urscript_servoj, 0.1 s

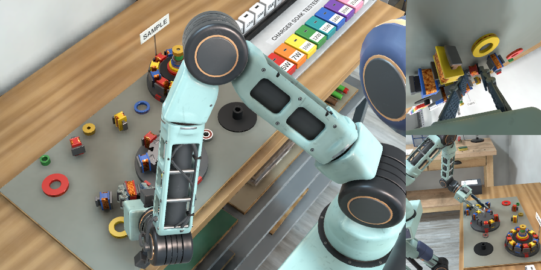R joints -18 47 36 131 -104 78 -2, 457 162 39, 73 -38 -56, 57 80 20, 34. Torso joints 307. Base. Camera -117 623 1106, 41 -49 -77, -77 -64 0
servoj([-0.3071, 0.8274, 0.6268, 2.2807, -1.8191, 1.3656, -0.0373])
rq_move(191)
set_torso([0.307])
set_base([0.000, 0.000, 0.0000])

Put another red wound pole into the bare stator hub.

servoj([-0.3049, 0.8180, 0.6306, 2.2835, -1.8134, 1.3632, -0.0426])
rq_move(255)
set_base([0.000, 0.000, -0.0002])
